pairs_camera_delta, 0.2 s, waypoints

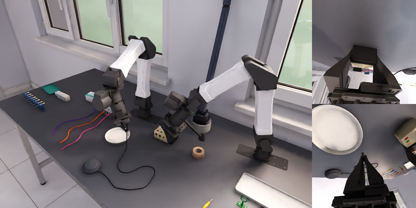R -135 117 961, 29 93 24, 94 -33 12, 8. L 79 156 987, -43 56 71, -58 42 -69, 60. Camera 663, -1 -86 -51

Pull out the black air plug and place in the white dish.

R: position x=-20 y=-5 z=+11 rotation rx=-0.5 ry=-7.3 rz=+1.6 grip=-8 | L: position x=+0 y=+0 z=+0 grip=-10
